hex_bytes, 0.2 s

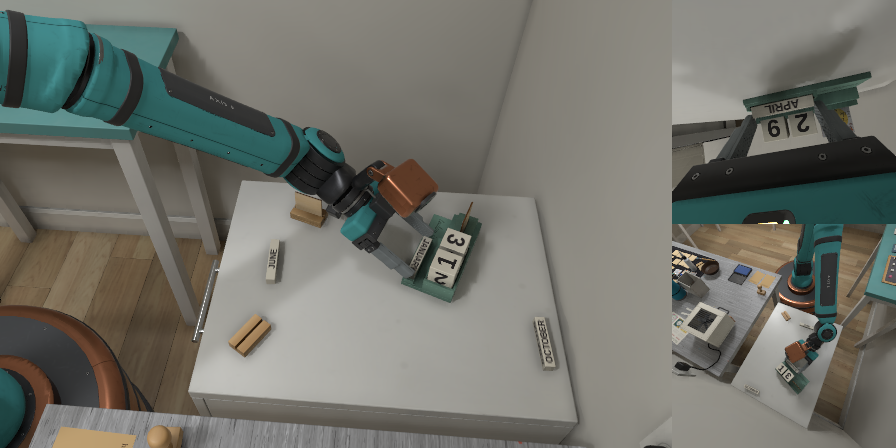R 131 740 550, 75 54 -37, 44 0 90, 81. Camera 1475, 0 77 63, 100 0 0

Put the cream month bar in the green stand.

8157FD80D8008008005B4
